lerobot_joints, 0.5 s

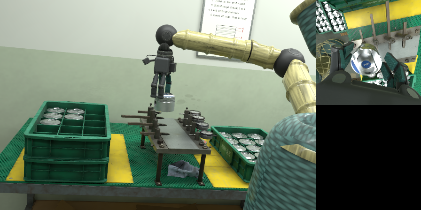R joints 133 51 60 92 116 95 16, 749 -356 1093, -1 -1 -100, 34 -94 0, 83. Torso joints 497. Camera -37 742 1368, 57 -79 -23, -79 -60 11
{"j1.pos": 132.9, "j2.pos": 50.7, "j3.pos": 60.2, "j4.pos": 92.2, "j5.pos": 115.7, "j6.pos": 94.9, "j7.pos": 15.8, "grip.pos": 74, "t1.pos": 496.5}

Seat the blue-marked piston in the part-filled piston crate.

{"j1.pos": 129.0, "j2.pos": 38.9, "j3.pos": 61.0, "j4.pos": 85.9, "j5.pos": 119.3, "j6.pos": 90.6, "j7.pos": 25.5, "grip.pos": 66, "t1.pos": 496.6}
